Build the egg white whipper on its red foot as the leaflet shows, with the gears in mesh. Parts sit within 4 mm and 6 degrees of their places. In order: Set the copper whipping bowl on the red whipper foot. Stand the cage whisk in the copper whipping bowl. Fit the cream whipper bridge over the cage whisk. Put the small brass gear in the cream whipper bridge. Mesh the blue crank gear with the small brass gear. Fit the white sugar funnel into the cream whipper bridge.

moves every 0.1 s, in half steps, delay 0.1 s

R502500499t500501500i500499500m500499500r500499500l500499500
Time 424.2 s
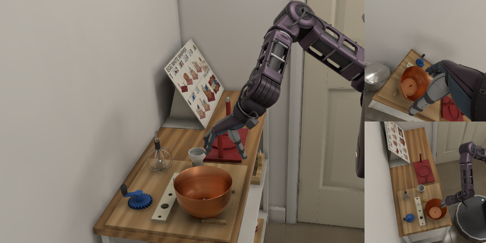C526 R516640489500600500409500540081t513490603i518589604m503590605r489590602l476588586e569571534

R502494503501494502500t500512501i500488501m500488500r500488500l500491504
R501486509504484505500t500511501i500486501
R504490516505476511500t500514501i500487501m500488500r500489500l500493504
R505504521507470513500t500512500i500489500m500488500r500489500l501486503
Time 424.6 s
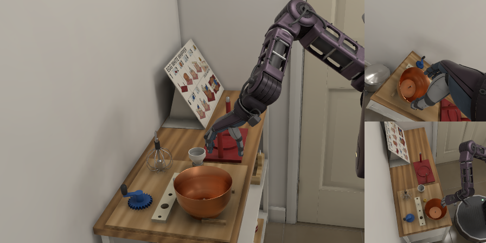C526 R516639491496600502405496531063t513501605i518575606m503578605r489578602l476580590e571570538

R505514524507468513500t500512500i500489500m500488500r500488500l501483502
R505520524505466514500t500511500i500490500m500488500r500488500
R505522524505466514500t500505500i500498500m500499500r500493500l500497500
R505524524505468514500t501519496i500491498m500495499r500494500l500499500e511518549
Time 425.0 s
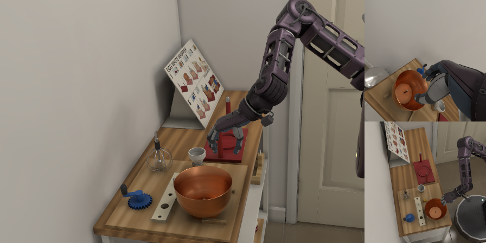C526 R517643496485599504401485506038t513514605i518564606m503565605r490565602l477564592e574572548

R505524524503468515500t500503500i500497500m500496500e513524552
R506524523501466514500t500504499i500496499m500497499e515532558
R506524525501466514500t501515496i500489498m500493499e517538562
R506524525501466514500t500497500i500501500m500499500
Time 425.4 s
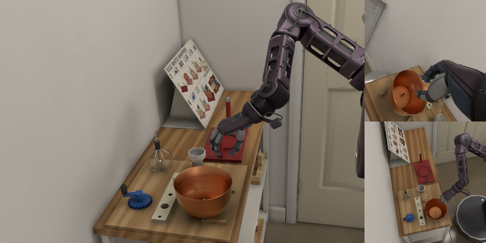C526 R517648502474597500405475481023t513524603i518557604m503561605r490561602l477563592e577578560

R505524524498466514500i500503501
R503526525498466514500t499489503
R504526526498468514500
R506526525496468515500
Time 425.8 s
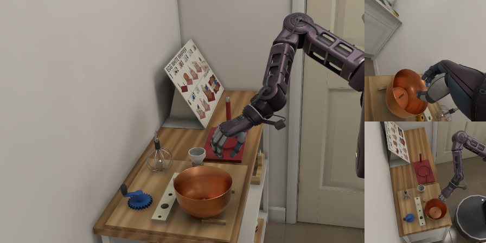C526 R518653507465593491416465459029t512518605i518560605m503561605r490561602l477563592e582590573

R505530524495466514500
R503532525495466514500
R502538523494470512500
R503542518494478509500
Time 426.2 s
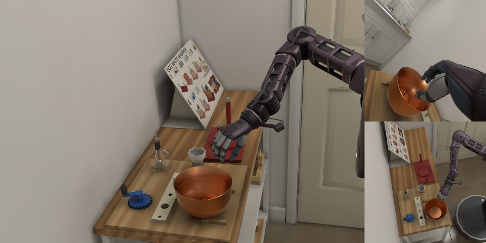C526 R518660513459589479432455442030t512518605i518560605m503561605r490561602l477563592e590604583

R501534509496486505500
hold
R500502497
hold
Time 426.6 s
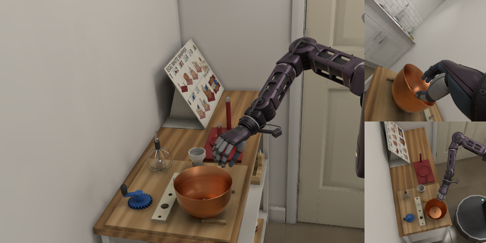C526 R519664514459588475437453438030t512518605i518560605m503561605r490561602l477563592e591611585

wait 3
R500498497
hold
hold
R500502497
R500520497
R502540499
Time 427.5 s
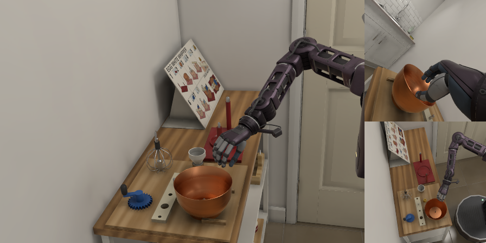C526 R519665514459588475437453439030t512518605i518560605m503561605r490561602l477563592e591612586

R500554500
R499556498
R500546497
R503530498
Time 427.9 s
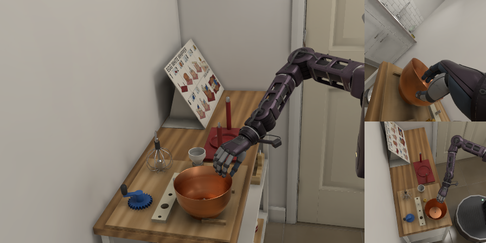C526 R518676514459588474437453439030t512518605i518560605m503561605r490561602l477563592e591623585

R502514499
R500504497
hold
hold
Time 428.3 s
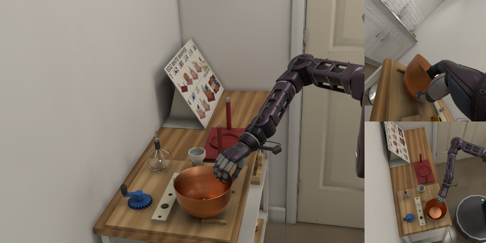C526 R519679514459588475437453439030t512518605i518560605m503561605r490561602l477563592e591625585

Rt500508499i500495500m500496500r500495500l500495500
hold
Rt500507500i500495500m500495500r500494500
Rt500504500i500494500m500495500r500494500l500495500
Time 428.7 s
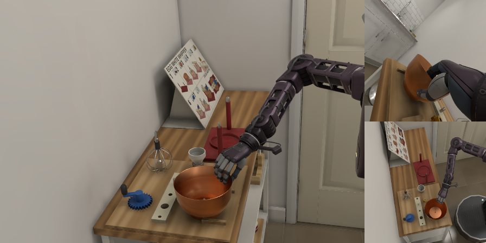C526 R519679514459588475437452439018t512525604i518555605m503557605r490556602l477559592e591625585

Rt500503500i500495500m500495500r500494500l500495500
Rt500504500i500494500m500495500r500494500l500495500
Rt500504500i500499500m500495500r500494500l500495500
Rt500504500m500495500r500494500l500495500
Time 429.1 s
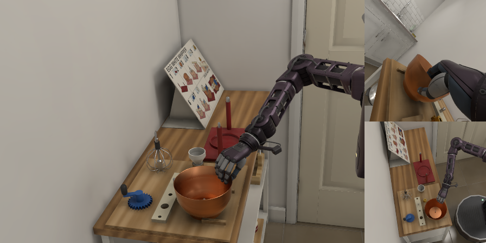C526 R519679514459588475437453439009t513529605i518551606m503551605r489549603l477553592e591625585

Rt500504500m500495500r500494500l500495500
Rt500505500m500495500r500495500l500494500
Rt500505500m500495500l500499500
Rt500503500i500498500m500499500r500498499l500498499
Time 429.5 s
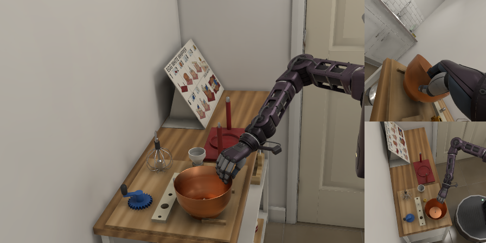C526 R519679514459588475437453439003t513533605i518551606m503545606r489544603l476548592e591625585

Rt502516493i499490497m500497498l501497499
Rt504531482i499482492m501493495r501497498
R502496499t507539471i499478488m501489493r501494497
R500480497t506537473i499480490r501493497l501497499
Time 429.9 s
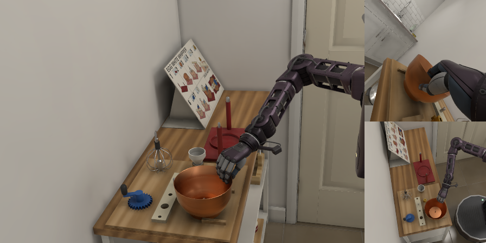C526 R519679514459588475437453438000t514537604i517548604m504545605r489543602l477548592e591624585

R500462497i499479490m500488494r501493497l500496499
R502440499t503536474l500497499
R502422503e506426501
R506408515500502503500m501490494
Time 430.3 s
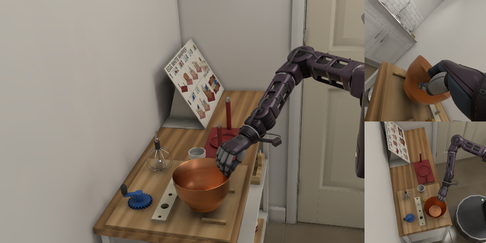C526 R519668515460588475436453439000t515537603i518548605m503543604r489541602l477545591e591613586

R510404527500504503500
R518412549500506503500
R523422567500508503500
R525440583500510503500
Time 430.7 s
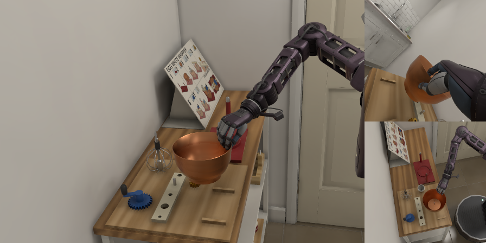C526 R522650525458588477434453441000t515537603i518548605m501542604r489541602l477545591e602596588

R528456591501510502500
R528468598501510502500
R530474597500510503500t501536474l499499500
R527476589500510503500e574510513
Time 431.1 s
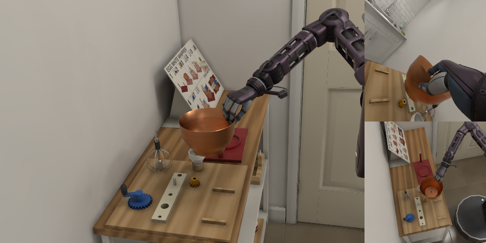C526 R528643545457588480430453446000t515537603i518548605m501542604r489541602l477545591e619590590

R524478581500510503500e568528515
R525482583500510500500e565538515
R527480589500512500500e563542512
R528476598501512502500e561550510
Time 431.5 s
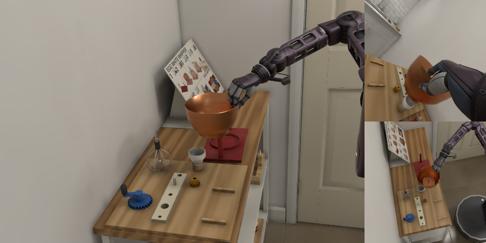C526 R533639563456588482426453452000t515537603i518548605m501542604r489541602l477545592e633596592

R530476599501512502500e555554507
R531478601500512503500e548554505
R531482601500512503500e537548503
R530494599501512502500t500536474m503490493l500498500e527548503
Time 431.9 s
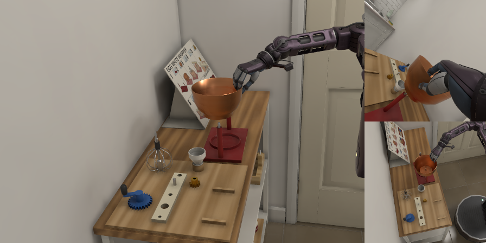C526 R539635582454588485423453458000t515537603i518548605m501542604r489541602l477545591e641604593

R528516593501512502500e518540502
R524538579501510502500e516534501
R517554552502506503500
R510558525502504503500t499536474m502490494l500498499
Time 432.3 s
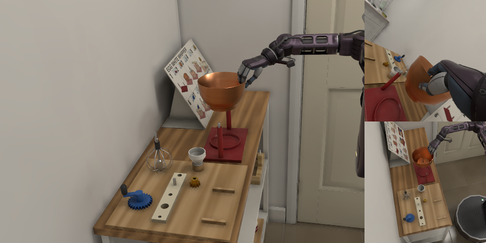C526 R545643602454588489420453463000t515537603i518548605m503543604r490541602l476544592e644613594

R505546506
R502528499
R500512497
R502502496500500503500
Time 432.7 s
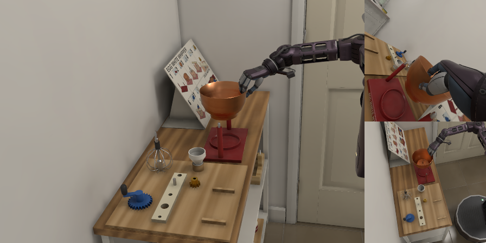C526 R545651603453588490419453464000t514537603i517548605m501542604r490541602l476544591e644614594

hold
Rt499536474m503489493r501496498l502498500
R500494497501500504500
hold
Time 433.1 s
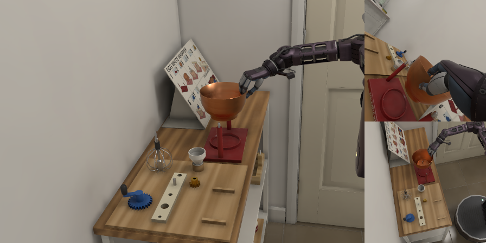C526 R545651603453588490420453464000t514536603i517548605m503543604r490541602l477544592e644615594

Rt498536474i499479489m501490494
R504504495
R503520490501500502500m500491495l500498499
R501536487m497493496
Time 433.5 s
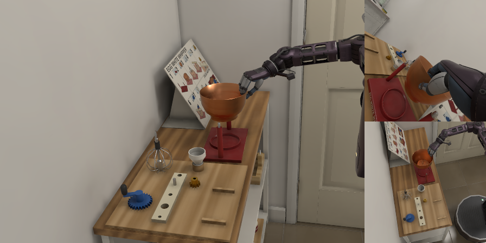C526 R545653603453588490420453464000t514536604i517547604m507543604r490541602l477544592e644615594

R499548486504500502500
R501554487m499491495l502498499
R501554492m501489494
R502552496
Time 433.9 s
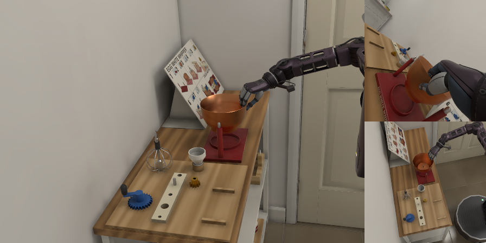C526 R545665601453588491420453463000t513536603i517548604m503543604r490541602l476544592e642617594

R502544496501500502500
R502534496
R502522496
R502512496
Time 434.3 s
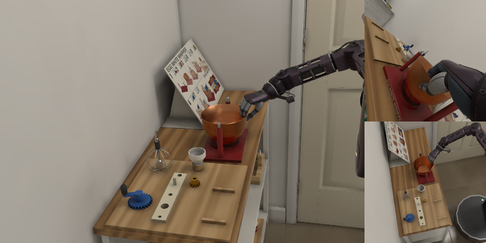C526 R545674601454588492419454463000t514536603i517548604m504543605r490541602l476544592e640619594

hold
R502496499
hold
hold
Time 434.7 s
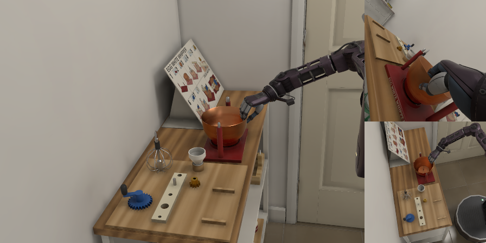C526 R545675601454588492419454463000t514536603i517548604m504543605r490541602l476544592e640620595

hold
hold
R501492494
hold
R502492496
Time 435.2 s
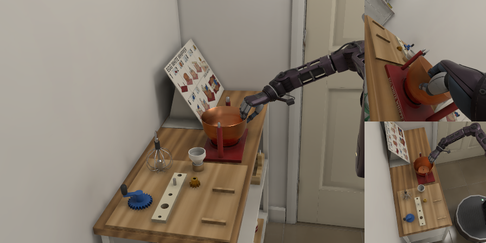C526 R545675601454588492419454463000t514536603i517548604m504543605r490541602l476544592e640620594

Rt498536475m500490494r500497499l503497499
hold
hold
R502498496i500480490m499491494r501498499
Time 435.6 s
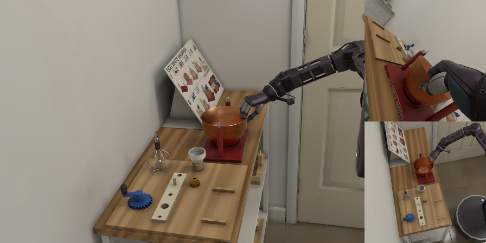C526 R545675601454588492419454463000t514536604i517548604m506543605r489541602l477544592e640620594

R502504496
R502506496
R502504496
R502504496m497491495r500497498
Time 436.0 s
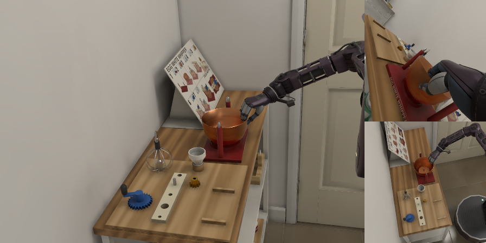C526 R545677600453588492419454463000t514536603i517548604m507544605r490541602l477544592e639620595

R502506496500500503500
R500502497m499490494
Ri500479490m502489493r501496499l501497499
hold
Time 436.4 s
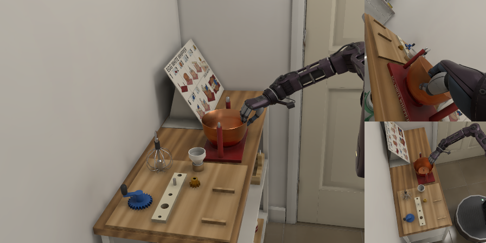C526 R545678600453588491419454463000t513536603i516548604m505543605r489541602l478544592e639621595

Rm499490494r501497499
R500498497500500500500t498531481i500483493m501492496r500499499
Rt497513495i500493498m501497499l500499500
Rt500499500i501501500m500501500r500501500l500501500
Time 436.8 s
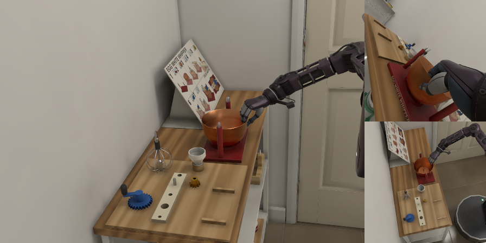C526 R545678600454588491419454463000t513536604i514548605m504544605r489541602l477543592e639621595

Rt500497500i503503500m500503500r500503500l500503500
Rt500495500i501505500m500505500r500505500l500505500
Rt499489500i501509500m500510500r500509500l500513500
Rt499489500i501509500m500508500l500507500
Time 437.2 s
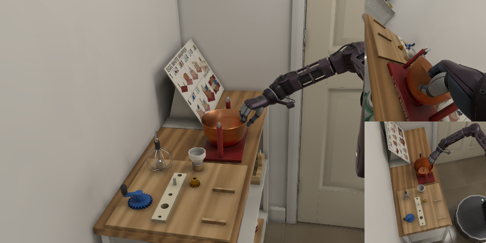C526 R545678600454588491419454463009t514530604i517554605m504549605r489547602l477550592e639621595

Rt499493500r500509500l500507500
Ri501499500
Ri500495500
Rr500501500
